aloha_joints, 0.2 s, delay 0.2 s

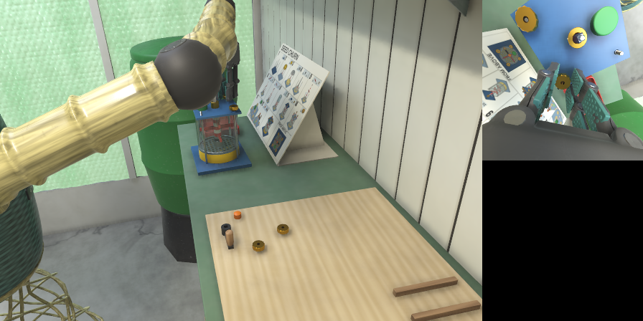R joints 109 9 87 80 -71 -93 -149, 752 173 193, 0 0 -100, -64 77 0, 23. Torso joints 526. Base. Camera 445 -900 555, 26 84 -47, 94 -33 -6
[1.907, 0.158, 1.518, 1.389, -1.241, -1.631, -2.598, 0.20, 0.526, 0.000, 0.000, 0.000]

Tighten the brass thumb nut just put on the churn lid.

[1.971, 0.153, 1.430, 1.390, -1.167, -1.567, -1.760, 0.11, 0.526, 0.000, 0.000, 0.000]
